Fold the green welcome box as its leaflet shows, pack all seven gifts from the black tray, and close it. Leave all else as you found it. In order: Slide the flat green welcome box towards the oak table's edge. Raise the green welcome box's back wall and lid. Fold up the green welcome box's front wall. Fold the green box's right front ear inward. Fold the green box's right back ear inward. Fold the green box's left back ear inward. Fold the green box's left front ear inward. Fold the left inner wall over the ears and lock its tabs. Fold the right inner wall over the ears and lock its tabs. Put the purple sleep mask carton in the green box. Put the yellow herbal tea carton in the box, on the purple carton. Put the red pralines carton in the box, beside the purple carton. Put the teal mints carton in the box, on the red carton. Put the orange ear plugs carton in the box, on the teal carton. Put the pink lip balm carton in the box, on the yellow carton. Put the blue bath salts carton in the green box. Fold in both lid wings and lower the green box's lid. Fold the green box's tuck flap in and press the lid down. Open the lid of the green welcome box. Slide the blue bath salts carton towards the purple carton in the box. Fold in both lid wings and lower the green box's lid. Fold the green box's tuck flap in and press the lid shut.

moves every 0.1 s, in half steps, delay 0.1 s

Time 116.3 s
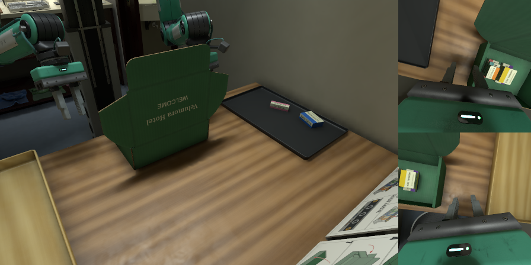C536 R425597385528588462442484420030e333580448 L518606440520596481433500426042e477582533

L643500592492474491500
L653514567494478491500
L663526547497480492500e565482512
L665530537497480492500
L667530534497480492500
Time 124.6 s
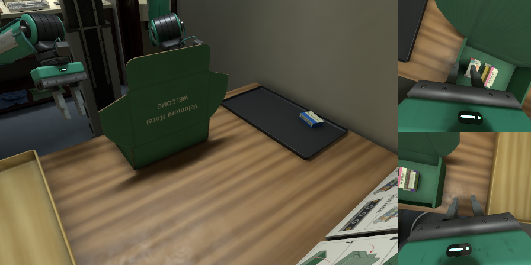C536 R425597385528588462442484420030e333580448 L504605429532591475441499419048e463584528

L630500598502448500531
L634502585500450500500e534498510
L640506566500454500500
L649510534502458498500
L655516502502464498500
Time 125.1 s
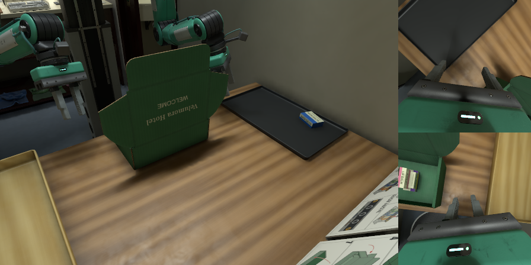C536 R425597385528588462442484420030e333580447 L539606449539592492482499402090e473583527

L658518483500468500500
L657520479500468500500
L659518479500468498500
L659518479500468498500
L651516478500472498500
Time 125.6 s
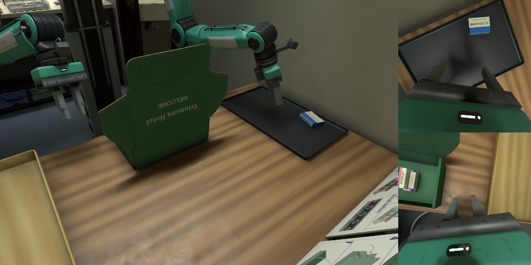C536 R425597385528588462442484420030e333580448 L581611445540592505512500401090e497573506

L634514479500474498500
L621514482500476498500
L574516491500486498500
L526520497
L500516502
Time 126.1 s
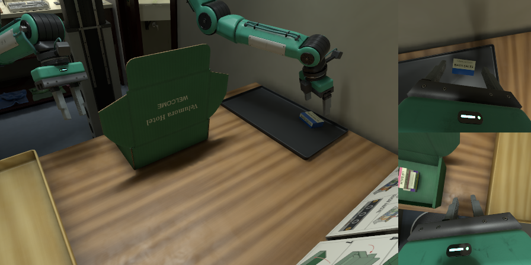C536 R426597385528588462442484420030e333580448 L609616441538592513531500405090e516557492

hold
hold
L498498498500500500500
L498500498
L492516499500498500500
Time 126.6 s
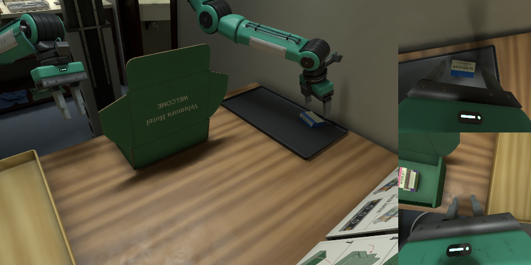C536 R425597385528588462442484420030e333580448 L609618441539591513531500405090e516557492

L487536498500494500500
L487546498
L494542499
L498532500
L498520502
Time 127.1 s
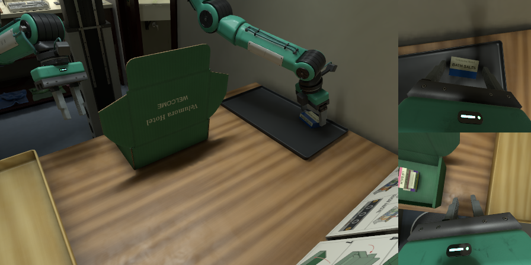C536 R425597385528588462442484420030e333580448 L608627440538591514534500406090e516555490

hold
L498500502
L498498500500500500475
hold
L498496500
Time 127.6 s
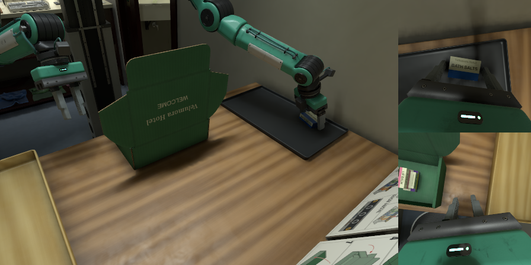C536 R425597385528588462442484420030e333580448 L608630440538591514534500406075e517554489

hold
hold
L498496502500500500493
L498496502500500500504
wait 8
L496496501
L494496499
hold
hold
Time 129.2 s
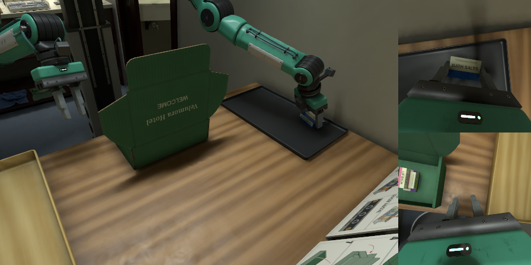C536 R425597385528588462442484420030e333580448 L607630440538592514534500406069e516554489

L498496502
L498492502
L498458502
L494422501500502500500
L459426508498516500500e461550544
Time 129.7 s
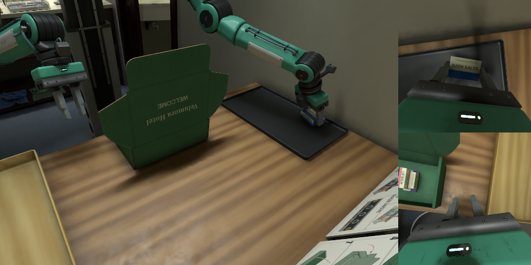C536 R426597385528588462442484420030e333580448 L607622440538592514533500406069e515557491

L415454514500532500500e434576571
L386474521500544500500
L368474522500552500500
L350474526500560500500
L340472525500562500500
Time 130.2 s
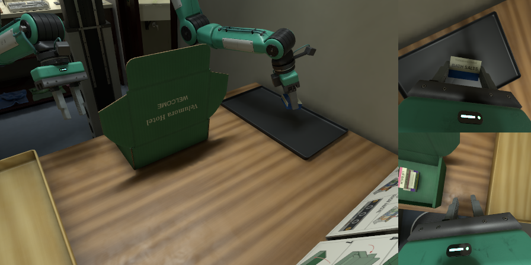C536 R425597385528588462442484420030e333580448 L578612445541591497493499400069e494576515

L340470525500564500500
L338472526500564502500e439520613
L346474524500564502500
L354478513500570500500
L371482493500576500500
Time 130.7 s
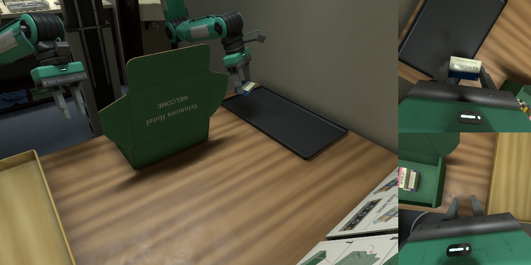C536 R425597385528588462442484420030e333580448 L538605450533591474439500421069e479581543

L395490471500582498500
L412498453500588498500
L420500443498592498500
L422500443497592496500
L420498443497592496500
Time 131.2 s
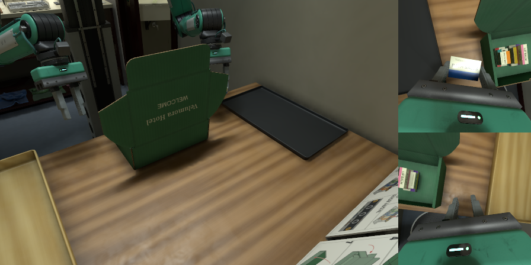C536 R426597385528588462442484420030e333580447 L515604439508590458401502487069e491577549

L419498446497592496500
L418498444498594498500
L421498445498592498500e552484431
L423498445497592496500e544484417
L418500442497584496500e529486405
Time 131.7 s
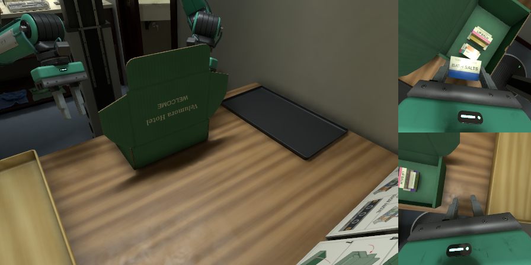C536 R426597385528588462442484420030e333580448 L494604424476590464424506564069e506573535

L406504434502552500500
L393508424504522501500
L385510417506506501500
L390516421506500501500
L413536439506498501500
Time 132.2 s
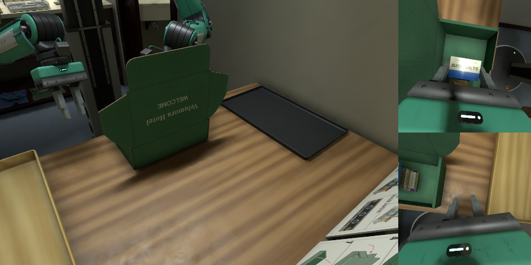C536 R425597385528588462442484420030e333579448 L467607404467591474442502581069e498573509

L444560461
L474586482
L493598497
L501578504e481510506
L503546506500500500500e486506503
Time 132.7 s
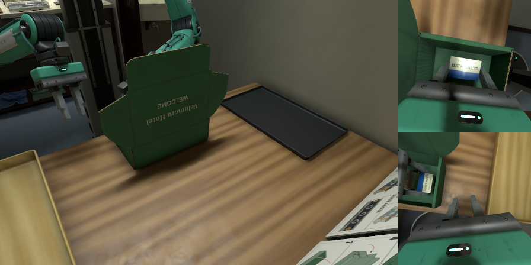C536 R425597385528588462442484420030e333580448 L459627399467591476441500581069e489575504

L503518504
hold
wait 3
L502498502
L503500504
L503500504
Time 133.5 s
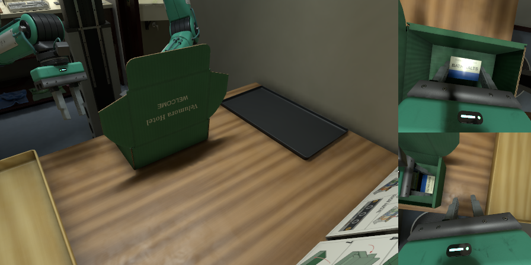C536 R425597385528588462442484420030e333580448 L460630399467591476441500581069e489575504

hold
hold
R521476484505466493505 L500498502500500500510
R544454465510434486500 L500490502500500500508
R554442453513418483500 L498456498
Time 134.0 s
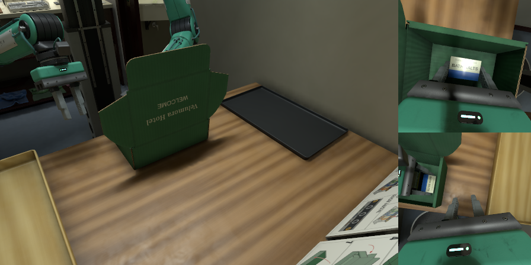C536 R428594383536588469455487412035e331577437 L460630399467591476441500581079e489575504

R555444455515414483505 L500418498500498500500
R555440455513414483500e529456371 L508398509500490500500
R556434453511416484500e553454378 L518404523502476498500
R562428448509416484500e579448378 L541430543503452495500
R557430447508422486500e591444388 L560460558505430493500
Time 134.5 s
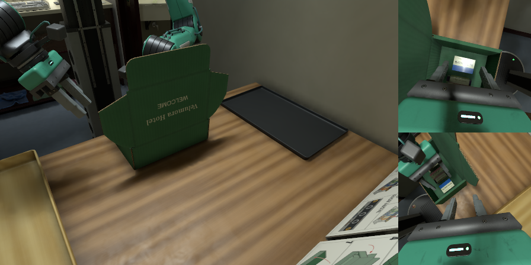C536 R443579370555582515527499404040e340566404 L462609401471592473432501573077e492575508

R537452467504448491500 L570476569507416493500
R513480492501480496500 L570478569507414493500
R499496504 L568478569506416491500e460518550
L570478571506416491460e457516541
L573476564505430493460
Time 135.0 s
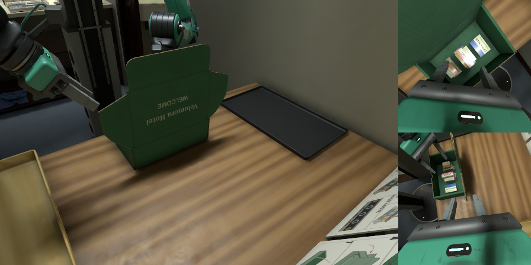C536 R449572364552579534556499417040e348561395 L480602418501594467400504508077e484581524

L582472556499452496460
L596460545488502502479
L602448534477550508500
L609438529470574512500
L604436524470578512505
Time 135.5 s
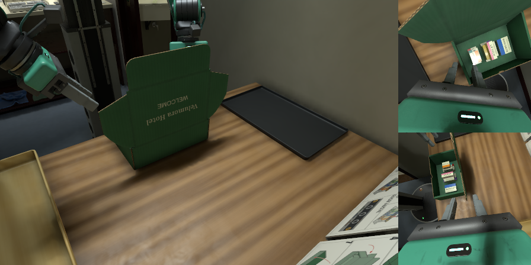C536 R449572364552579534555499417040e348561395 L504591429500591459400502505035e500575540

L590436502474580511500e606442515
L573436476477580510500e595446462
L552436452483582509500e586446413
L540438440489578508500e573446389
L521458458493552505500
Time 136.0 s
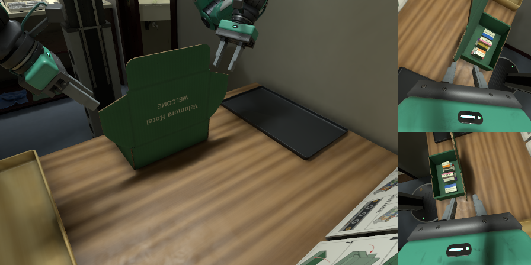C536 R449572364552579534555499417040e348561395 L524575424458580457429500570040e524561529

hold
L495498505
hold
hold
hold
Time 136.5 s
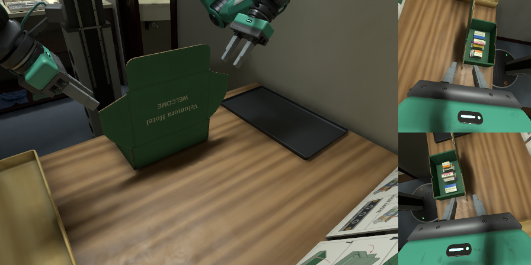C536 R449572365552579534555499417040e348561395 L525572421451578463440501580040e526559525

R502500498 L500502498
R500500500 L498502498
hold
R498500502
hold
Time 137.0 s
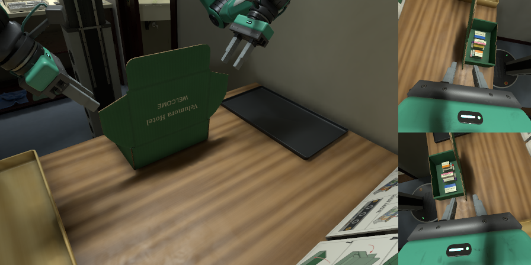C536 R449572364552579534555499417040e348561395 L525572420451578463440500580040e525559525

hold
R524536520500506500496 L477536484500500500496
R548572538500510500480 L456572470500500500480
R555582543500508500500 L449582465
R545568532500506500489 L458566469500496498490
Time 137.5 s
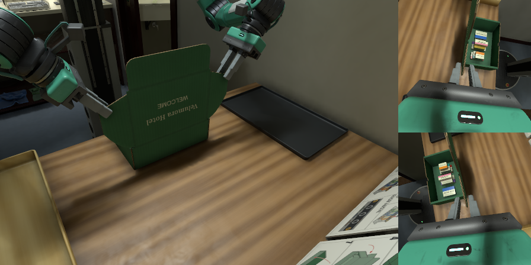C536 R457584370553579531551500414020e352565400 L519584415450578463440500580020e520563522

R524538522498518500500 L471538485500478500500
R505512513498538498500 L482510501500452500500
R495498517498570498500e477540573 L484498511500420500500e434544559
R496496523500596498500e487554606 L480498514500396500500e401558557
R500496524500608498500e513558628 L477498508498388500497e374562533
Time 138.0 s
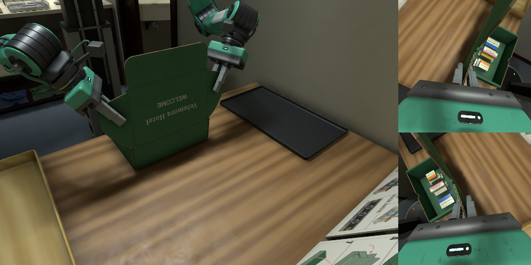C536 R460589374561579504507500400011e349574417 L513589415476579444408500539011e505573532

R506498523500610498500e546552640 L476498500498386500508e352558501
R511498518498612498500e580542646 L479498494500384500500e333548464
R509496517498600498509e592526634 L481496495500394500510
R498488513498542498500e541510558 L489488504500454498500
R485480505498474500516 L499480516500526498510
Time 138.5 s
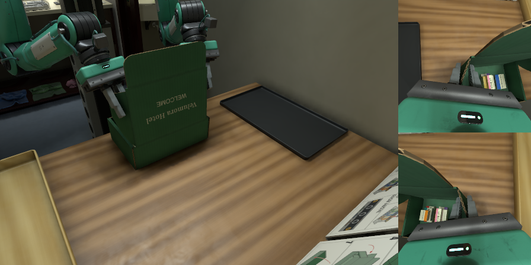C536 R461588379547578459434501425020e363583447 L508589415525578443409499458020e472583528

R464464492498426502500 L516462534502574498500
R449444487500406502500 L527444546500594498500
R439430479502410502500 L536430552500588500500
R442436470502422498510e441446387 L542438551498578502482e623442530
R464496450503428485500e464460427 L548498528485574507500e576458527
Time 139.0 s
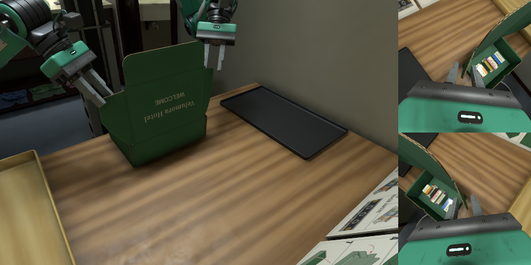C536 R450576375562579494492499400039e345576422 L515577424487579439402501521027e500575539

R487564427507428472500e491474451 L552566507472574513500e567456530
R508586431511430461505e528482454 L541586492466570523488e568456506
R531564470519432458500e565486457 L512552479463566529500
R555528514519442460510 L476516470467556530500
R550496538510468478500 L447496475481532518500
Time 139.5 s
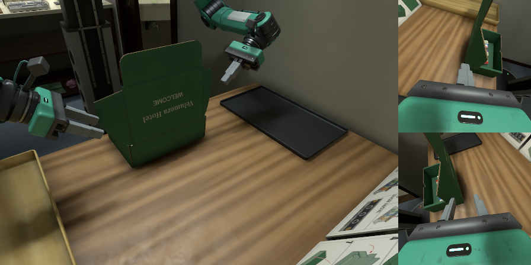C536 R454588364570552548556500417055e351569406 L521589422434553446437500578000e517565536

R538494552501490494507 L432492484
R535494559 L428492485
R539498558 L442496484
R544500549 L467502486
R544500543502502500478
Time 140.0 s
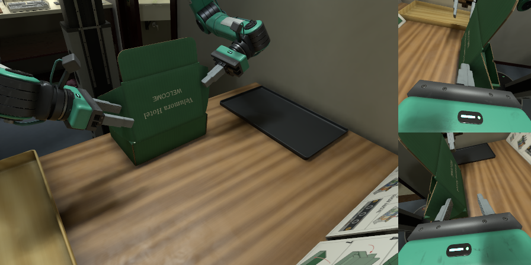C536 R464588377569550551560499420062e357571410 L507588418430550448440501580000e513569533

R540500531 L500498498
R533498522500500500462
R524498510
R514496499500498500479
R505494495500492500500
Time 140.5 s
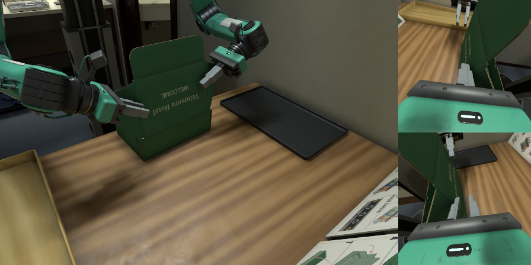C536 R473588382569550552560500420000e362572411 L507588418431550448440501580000e513569533

R499492494500490500500 L496500499
L489500494
L484498493
hold
hold
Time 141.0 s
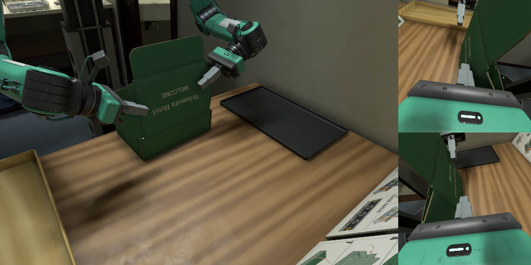C536 R473587381567550555564500423000e364571409 L505588416430550448440501580000e512569532

hold
hold
hold
R499496504 L496496503
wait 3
R475496484 L523490514
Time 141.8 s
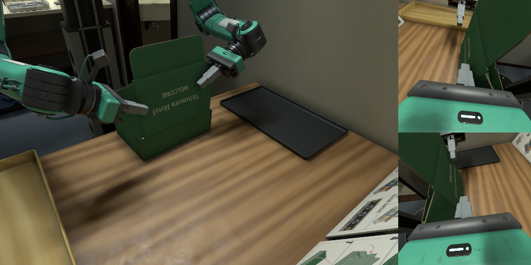C536 R473587381567550555564500423000e363571409 L505588416430550448440501580000e512569532

R451494468 L548484530
R434498461498498498500 L571494554500492498500
R433506466498496498540 L572508570498486498500
R451506478500496498540 L560510581
R477500488500498498540 L540502574498496500500
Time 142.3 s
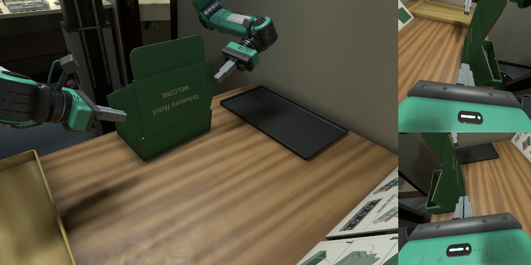C536 R459587373566550556565498424023e355569406 L520587431434550443436502576000e515566545

R493500493500500500522 L521500549
hold
R498500500
L498498498
hold
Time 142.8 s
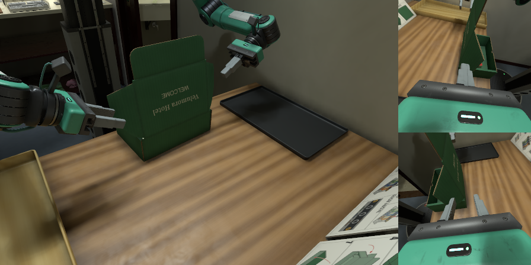C536 R458587372566550556565498424045e354569406 L523588436435550443435502576000e516565550

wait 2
R498500500 L498500500
Re507488505 Le499488494
Re507478507 Le497478492
Re505472505 Le495474493
Re505476503 Le495480493
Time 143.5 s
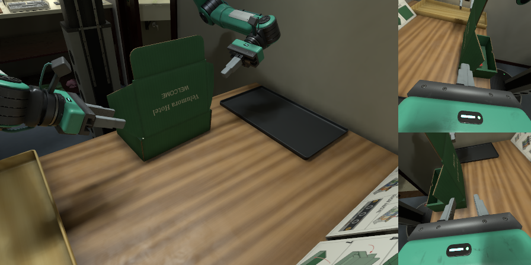C536 R458587372566550556565498424045e355565407 L523588436434549443435502576000e515561550

R498498502 L498496502
Re504490501 Le499492494
hold
L498498500
hold
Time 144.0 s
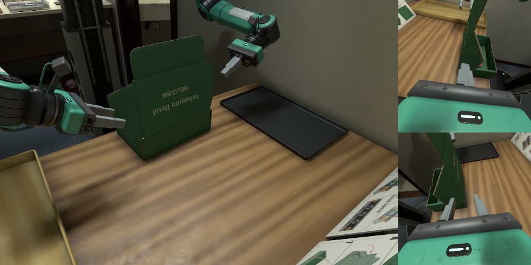C536 R458587372566550556565498424045e355563408 L523588437435550443435502576000e514559549

hold
R498498523485500486505 L475502509488500488500
R498498545473500476511 L452508515475500476500
R504500554478500482500 L441508509478500482500
R517498546490500492506 L446502496490500492500
